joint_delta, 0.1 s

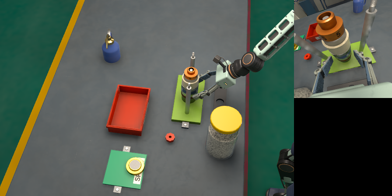R joints 63 48 59 128 36 -23 -76, 590 -59 94, 70 11 -71, 14 -99 -1, 82. Torso joints 438. Camera 444 967 1416, 21 -56 -80, -95 -30 -4

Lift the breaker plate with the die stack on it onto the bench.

R461502478462522511490500
